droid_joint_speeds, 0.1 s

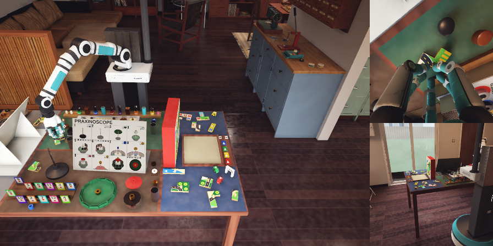R joints 32 58 71 3 52 -130, 618 -339 830, 0 5 -100, -10 99 5, 23, tips 0 -19 146, 18 -6 147, 12 16 147, -12 16 147, -18 -6 147. Torso joints 689. Base. Camera 1864 455 1880, -80 2 -60, 1 100 2

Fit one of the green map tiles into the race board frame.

[0.02, 0.06, 0.08, 0.00, -0.14, -0.02, 0.89, 0.000, 0.029, 0.010, -0.029, 0.010, 0.000, -0.020, -0.019, 0.000, 0.020, -0.024, 0.000, 0.029, 0.010, 0.000, 0.001, 0.000, 0.000, 0.00]
